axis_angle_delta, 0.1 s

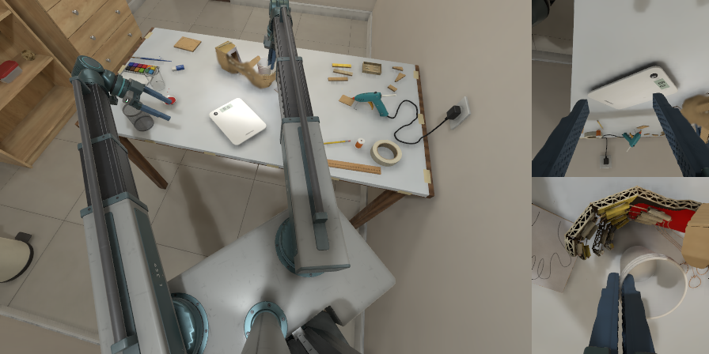R 785 -543 85, 9 6 -99, 86 50 11, 3. L 715 -43 147, -27 -62 -73, 91 -41 1, 70. Camera 16 -35 764, 39 -24 -89, -53 -85 0

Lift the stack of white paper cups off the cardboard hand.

right position: 0.5 -1.1 0.0; rotation: -0.62 -0.76 -0.19 0.1; gripper: 0.0
